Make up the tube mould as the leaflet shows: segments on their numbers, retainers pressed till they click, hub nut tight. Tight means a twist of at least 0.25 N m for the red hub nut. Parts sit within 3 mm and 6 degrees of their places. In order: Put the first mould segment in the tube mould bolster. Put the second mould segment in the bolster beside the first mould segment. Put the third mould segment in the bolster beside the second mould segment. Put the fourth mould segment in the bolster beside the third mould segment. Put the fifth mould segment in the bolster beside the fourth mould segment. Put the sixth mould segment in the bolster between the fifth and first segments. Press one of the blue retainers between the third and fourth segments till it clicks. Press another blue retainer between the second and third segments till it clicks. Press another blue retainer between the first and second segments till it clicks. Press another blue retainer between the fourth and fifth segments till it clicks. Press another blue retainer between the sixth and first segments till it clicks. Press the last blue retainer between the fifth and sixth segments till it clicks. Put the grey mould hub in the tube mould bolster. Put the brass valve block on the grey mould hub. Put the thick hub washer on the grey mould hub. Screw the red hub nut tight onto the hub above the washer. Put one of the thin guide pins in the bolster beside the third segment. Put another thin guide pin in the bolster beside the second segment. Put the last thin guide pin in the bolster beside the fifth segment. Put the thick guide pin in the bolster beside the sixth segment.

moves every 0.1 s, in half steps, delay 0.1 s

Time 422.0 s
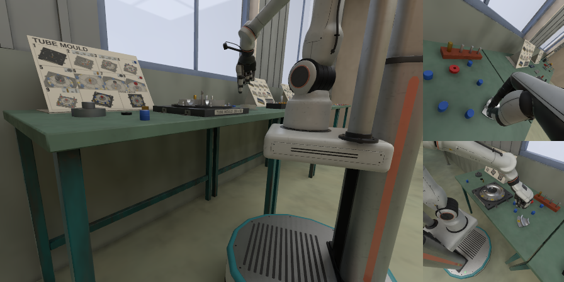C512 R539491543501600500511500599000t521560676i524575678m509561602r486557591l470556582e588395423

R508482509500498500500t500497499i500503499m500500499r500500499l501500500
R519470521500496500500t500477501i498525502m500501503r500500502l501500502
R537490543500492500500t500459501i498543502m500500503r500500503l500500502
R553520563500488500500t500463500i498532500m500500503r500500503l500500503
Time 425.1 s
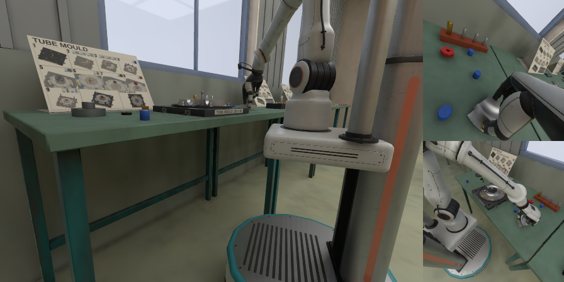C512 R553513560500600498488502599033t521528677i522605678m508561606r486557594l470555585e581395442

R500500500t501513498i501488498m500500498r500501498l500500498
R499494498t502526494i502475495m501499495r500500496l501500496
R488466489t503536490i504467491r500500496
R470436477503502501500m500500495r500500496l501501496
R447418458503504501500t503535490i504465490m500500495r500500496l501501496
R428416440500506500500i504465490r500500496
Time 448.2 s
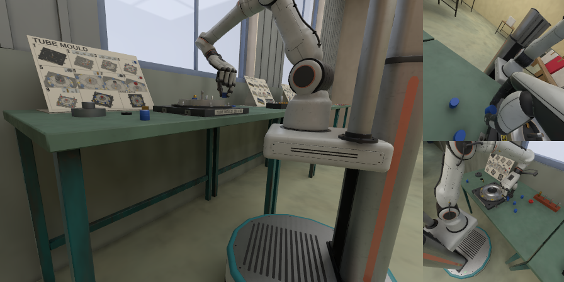C512 R515497517501600502574501433009t522543676i522584678m509564588r486561579l469560572e554405463

R486512401494530502500
R492524435494520502500
R496520466
hold
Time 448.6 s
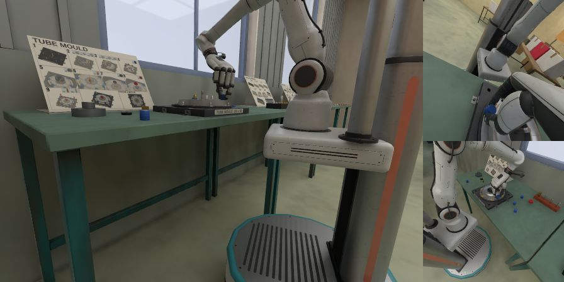C512 R512500498501600501560500420009t523544676i525584678m509564588r486561580l469560572e559401454

hold
hold
hold
hold
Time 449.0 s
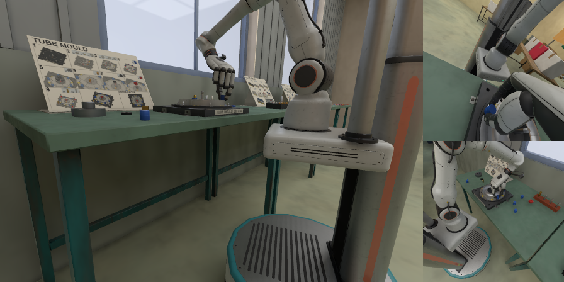C512 R512501497500600499560499420009t523544676i525584678m509564588r486561580l469560572e559401454

R502498499
hold
R503500501
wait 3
R497500495
R494504492
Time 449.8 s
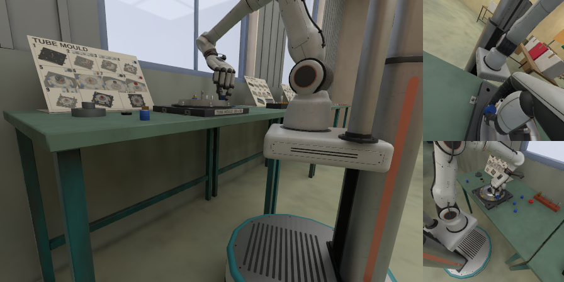C512 R512501498500600499560499420009t523544676i525584678m509564588r486561580l469560572e559401454

R497506495
R501508497
R502508499
R502508499
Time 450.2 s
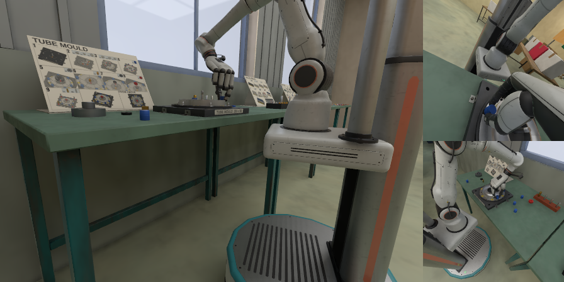C512 R511502497500600499560499420009t523544676i525584678m509564588r486561580l469560572e558401454

hold
Rt506534488
hold
hold
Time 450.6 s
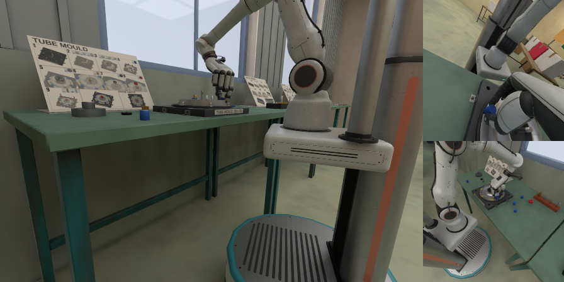C512 R511504497500600499560499420009t523544676i525584678m509564588r486561580l469560572e558401455

R502508499
R502516499
R500518500
R503518501
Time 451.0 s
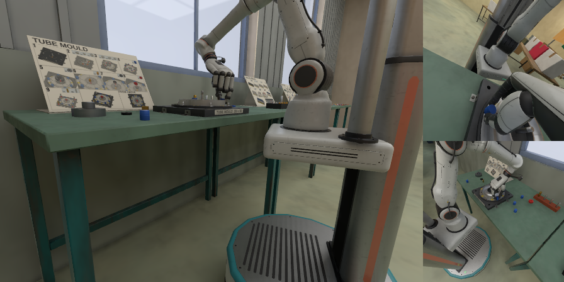C512 R511505496500600499560499420009t523544676i525584678m509564588r486561580l469560572e558401455

R502518499
R502518499499500498500t502533488i504467486
hold
hold
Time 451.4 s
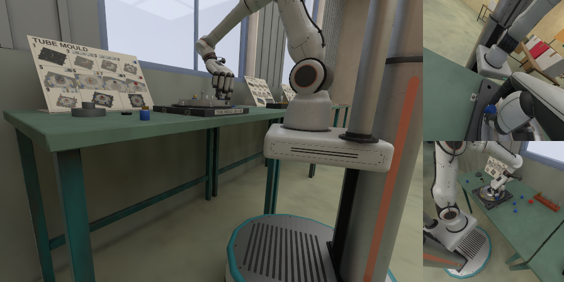C512 R512505497500600500560500420009t523544676i523584678m509564588r486561580l469560572e558401455

R499502498
R499492498
R499492498
hold
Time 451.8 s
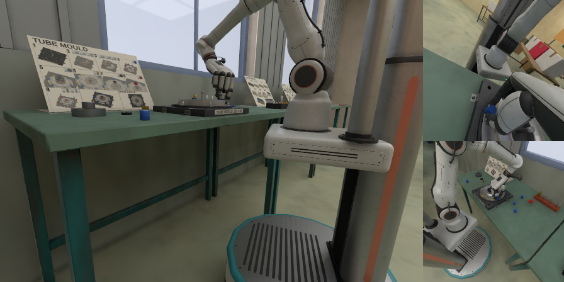C512 R512505497500600499560499420009t522544676i522584678m509564588r486561580l469560572e558402455

hold
R499490498t501517495i503482494
R499486498t500499500i500499500
R501480497i500501500
R501472497t500499500i500501500
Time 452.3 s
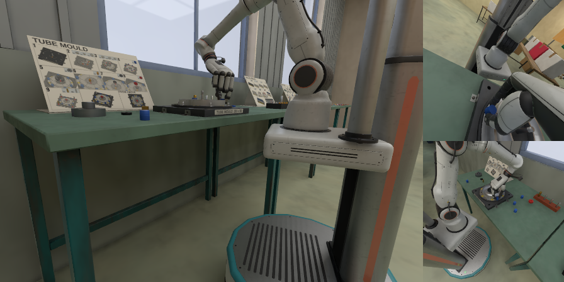C512 R512504497501600499560499420010t522543676i522585678m509564588r486561580l469560572e558402455

R501456502500496500500t500499500i500501500
R499438506500490500500t500498500i499502500
R497440517502470499500t500493500i499510500m500500503r500500504l500499502
R496456529502450499500t500490500i499514499m500498510r500499506l501497507
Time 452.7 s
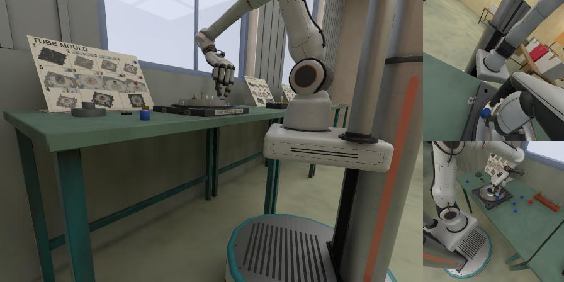C512 R511495497500600499563500422013t522541677i522587679m509564588r486561580l469560572e560400453

R494482531502450499500t500493500m500499507r500495507l501498505
R495500525502458499500t500497500i500505500m500499510r500497508l501498507
R497506514501476497500m500500508r500500505l501499506
Rm499500507r500501505l501499506
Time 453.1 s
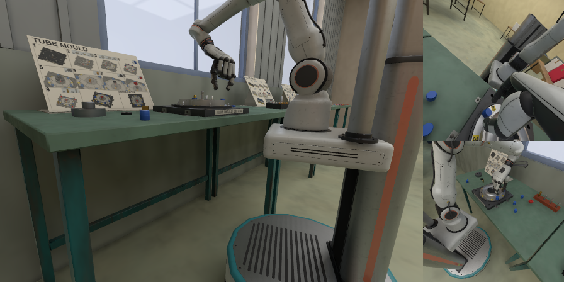C512 R510489503499600500585500448028t521532677i521601678m509562598r486557588l469557578e558401452

R500500500502498499500r500500503l500500503
Rm500500502l500500502
Rm500500501r500499501 B500499500
B498491500
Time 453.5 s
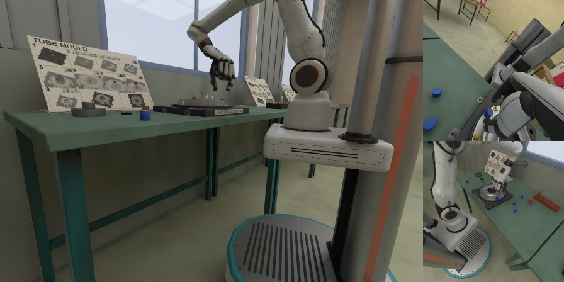C512 R510490504500600500587500451028t521532677i522601678m509562605r486558593l469556584e557401452

B495477500
B492462500
B490451500
B490448500
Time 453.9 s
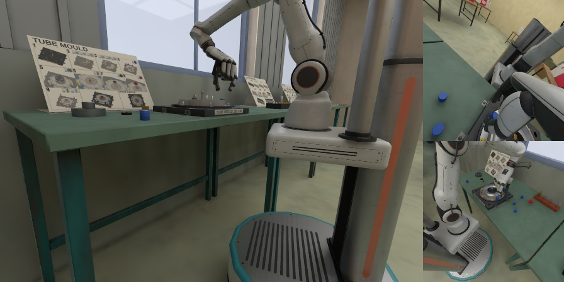C512 R515490511501600501587500451028t521532677i522601678m509562605r486557594l469556585e562401460

B491452500
B492463500
B495476500
hold
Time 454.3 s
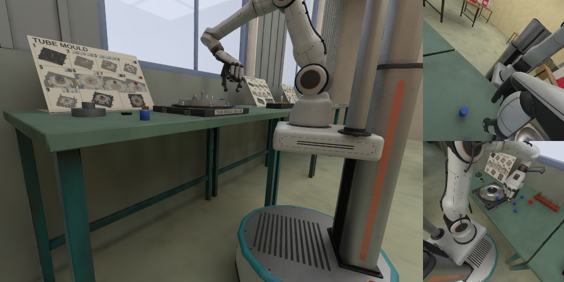C512 R526490530500600500587500451028t521532677i522601678m509562605r486557594l469556585e573401478

hold
hold
hold
hold
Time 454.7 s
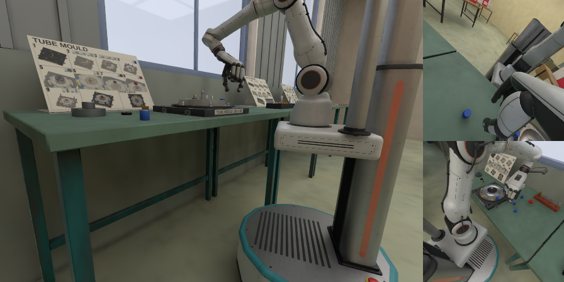C512 R527490531500600500587500451028t521532677i522601678m509562605r486557594l469556585e574401480

hold
hold
R500500510500482500500
R497506521500464500500
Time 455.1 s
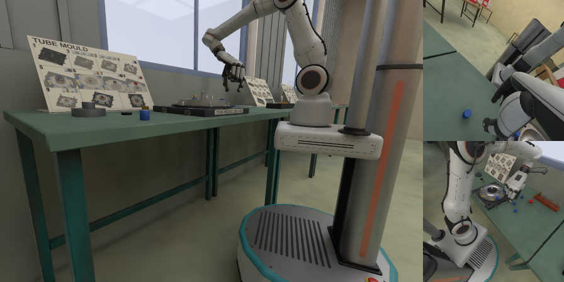C512 R527490532500600500588500453028t521532677i522601678m509562605r486557594l469556585e574401480

R496532527500452500500
R496558529500448500500
R497568521500464500500
R500562510502482499500
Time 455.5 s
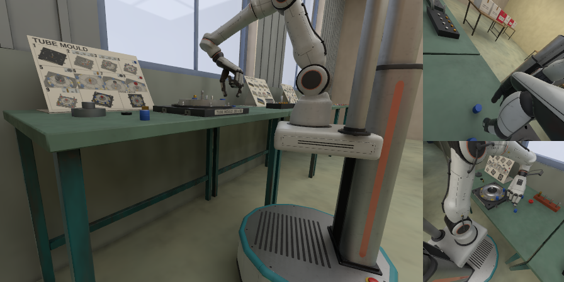C512 R526499538501600499599499486028t521532677i522601678m509562605r486557594l469556585e572402480

R501536502
R502510499501498502500
hold
hold
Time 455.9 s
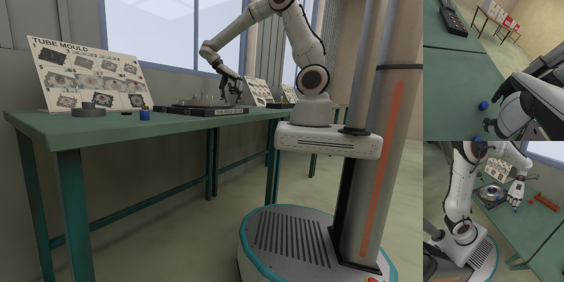C512 R526506538501600499600499491028t521532677i522601678m509562605r486557594l469556585e570403481

hold
R516510513t500505500i500494500
R529524524
R524532520i500494500
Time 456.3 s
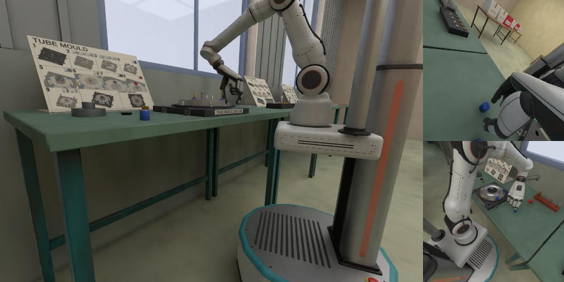C512 R528507540501600499600499491024t522534677i522598678m509562605r486557594l469556585e570403481

R511530509503500501500t500504500i500494500
R504522502i500494500
R502514499t500504500i500493500
R502506499500500500500t499504500i500493500
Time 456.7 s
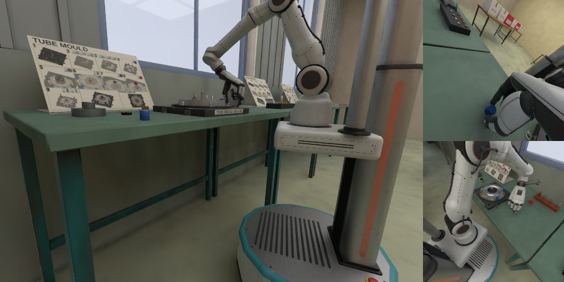C512 R530514542500600500600500491016t522539677i522591679m509562605r486557594l469556585e570403483

Rt499504500i500493500
Rt500504500
Rt501506498i501492497l501500499
Rt502519494i503480492m500500496r500501496l501500497
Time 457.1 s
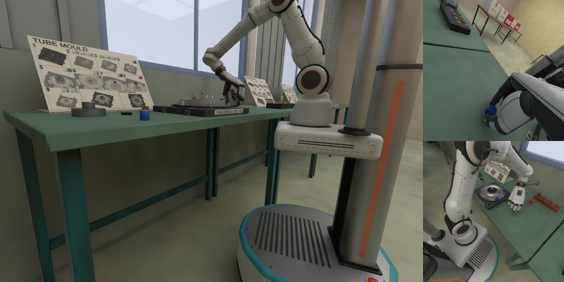C512 R530514542501600500600499491011t521541677i522586679m509562605r486557594l469556585e569403483

Rt504532489i506469487r500500496l501501496
Rt504535487i506468486m500500495r500500496l501501496
Rm500500495r500500496l501501496
R502496499t505534488i503468486m500500496r500500496
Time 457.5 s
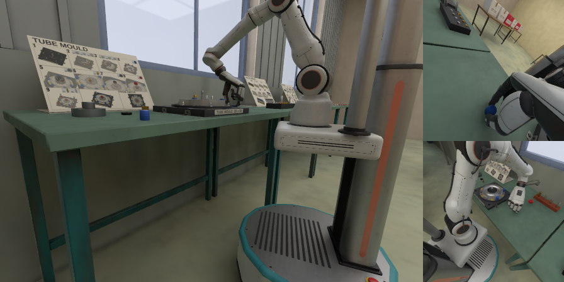C512 R530514542500600500600500491008t520543676i524584678m509562600r486557589l470557580e569403483

R502490496500498500500m500500496r500501496l500501497
R498468482500490500500t506534488m500500496r500501496l500501497
R494448463500476500500
R489446430500456500500m500500496r499501496l500501497
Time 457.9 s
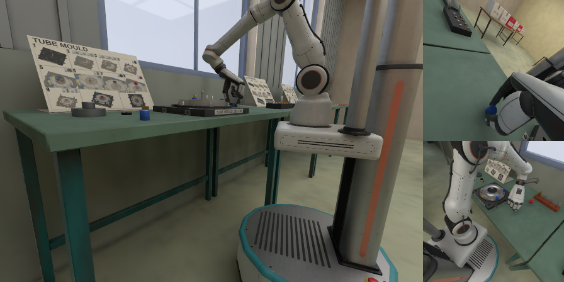C512 R529509540500600500600500497009t520543676i522583678m509562595r486558584l470558576e571402481

R486456405500440500500m500500496l500501497
R484466392500432500500
R483472390500430500500m500501497r500502498l500501498
R483480393499432498500
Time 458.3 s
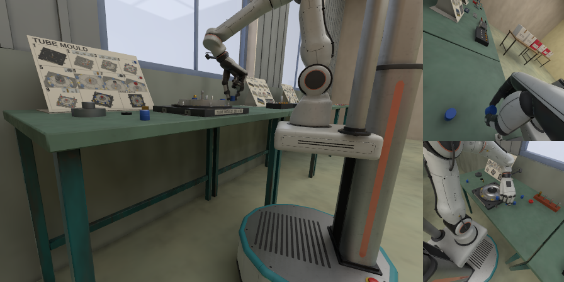C512 R526501519500600500591500542009t521543676i522583678m509563591r486559581l469559573e584396466

R482484391499432498500
R483488393497432499500
R483492393497432499500
R482494396497432499500
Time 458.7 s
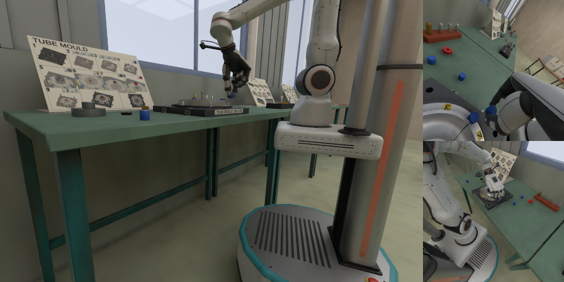C512 R522497496501600501557498582009t521543676i522583678m509564589r486560579l469560572e601394459

R484498402496436501500
R487512424494452502500
R491526451496468501500
R494520477496484501500
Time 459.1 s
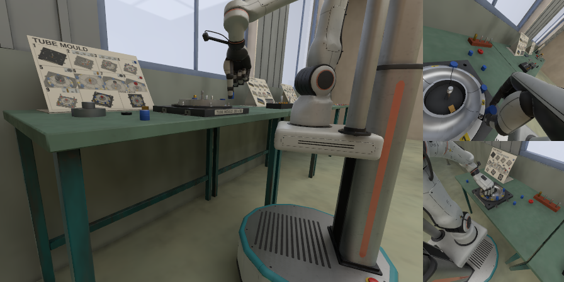C512 R519499477501600502518498598009t521543676i522583678m509564589r486560579l469560572e611395461

R499506496
hold
hold
hold
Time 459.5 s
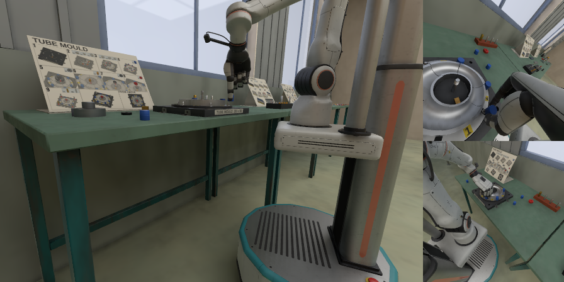C512 R519501475501600500514500599009t521543676i523583678m509564589r486560579l469560572e612395461

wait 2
Rt506535488r499501500
R498500501
hold
R499500503
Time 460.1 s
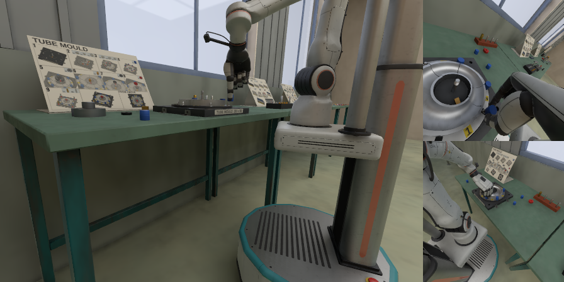C512 R519501475501600500514500599009t522543676i523583678m509564589r485561579l469560572e612395461

hold
hold
R495502506
R491504511
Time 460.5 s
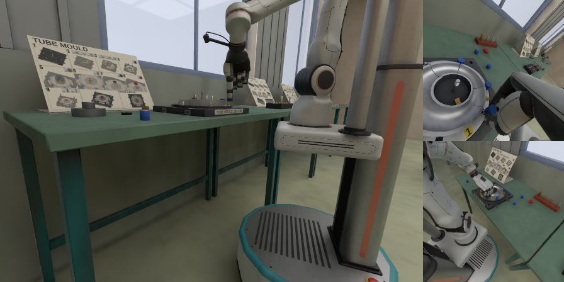C512 R519501475501600500514500599009t522543676i523584678m509564589r485561580l469560572e612395461

R493506507
R498508504
R501510502501500502500
R503508501
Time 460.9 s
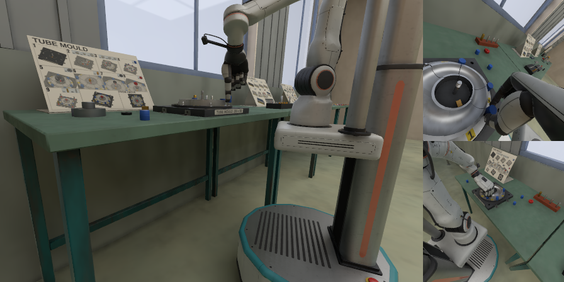C512 R517502477501600500514500599009t522543676i523584678m509564589r485561580l469560572e609395460

R502508499
hold
hold
R503502501
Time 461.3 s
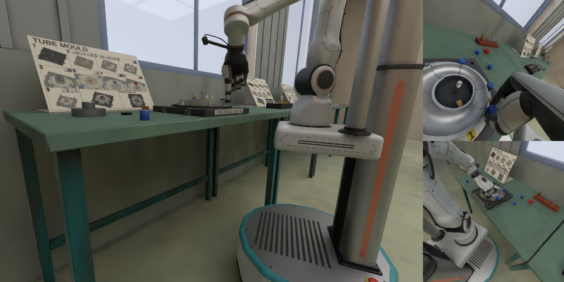C512 R517502477500600500514500599009t522543676i523584678m509564589r485561580l469560572e610395460

R503496501
R502496499
R503496498
R503502498
